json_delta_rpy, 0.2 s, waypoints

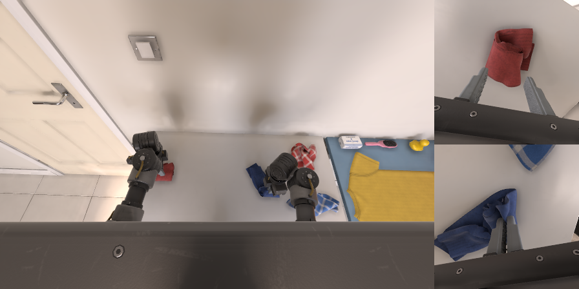R 359 -233 805, -11 -1 -99, -98 -15 11, 4. L 452 243 846, 0 0 -100, 98 17 0, 60. Base. Head 0 60. Camera 117 0 1619, 50 0 -87, 0 -100 0

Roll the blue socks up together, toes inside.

{"right": {"position": {"x": -8.3, "y": -3.4, "z": -3.3}, "rotation": {"roll": 0.8, "pitch": -6.9, "yaw": -2.0}, "grip": 0.00}, "left": {"position": {"x": -0.2, "y": -0.2, "z": 0.2}}}
